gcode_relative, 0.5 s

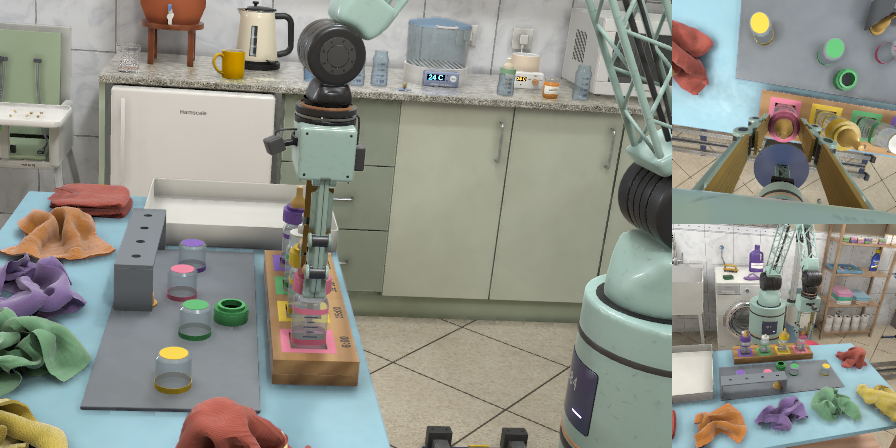R 620 90 155, 1 0 -100, 4 -100 0, 57. Base. Camera 732 1453 683, -10 -95 -31, -99 8 8

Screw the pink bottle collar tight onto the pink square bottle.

G91 G1 X0.1 Y-0.4 Z0.4 A0.0 B0.2 C-43.5 S54.2
